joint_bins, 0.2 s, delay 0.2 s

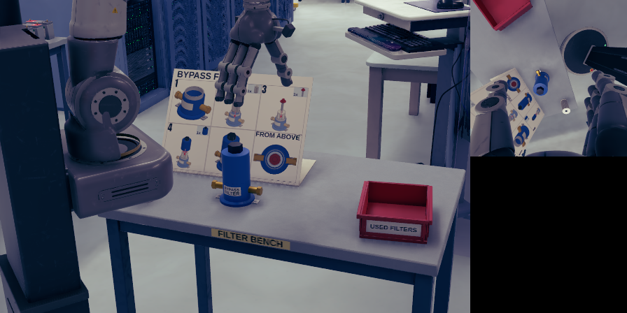R joints 5 2 21 120 -20 68 163, 456 104 337, 0 0 -100, -97 -24 0, 152, tips 0 -92 176, 30 90 178, 0 90 178, -30 90 178. Torso joints 860. Base. Camera -293 -1194 768, 43 82 -37, 88 -48 -3

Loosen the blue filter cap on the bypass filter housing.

128 128 128 128 128 128 128 255 128 128 128 128 128 128 128 128 128 128 128 128 128 134 128 130
